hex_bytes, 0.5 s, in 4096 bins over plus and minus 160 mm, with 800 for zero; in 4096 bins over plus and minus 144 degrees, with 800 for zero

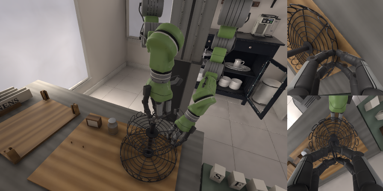R 60 361 380, 0 100 0, 52 0 -85, 0, tips 18 -12 145, 18 0 140, -18 12 145, -18 -4 141. L 172 581 435, -38 91 -18, 82 42 39, 0, tips 18 8 146, 18 -6 145, -18 -7 146, -18 7 146. Base. Camera 614, 3 59 81, 100 -6 0

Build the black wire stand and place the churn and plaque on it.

7FD801800800803870FFF80F80F7FA8008118067F38017F97FA7F280E800800800800800800FFF800800800800800800800800800800800800800800800
